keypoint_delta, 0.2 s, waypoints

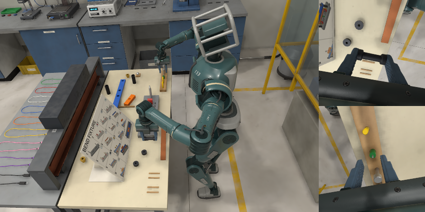R -58 1008 1503, 1 100 0, -100 1 6, 36. L -131 923 773, 0 100 -1, 100 0 -6, 55. Base. Camera 1099, -6 67 74, 100 9 0

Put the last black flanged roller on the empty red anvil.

R500500500500500500500499500 L498501553489500501508500500 B500500500
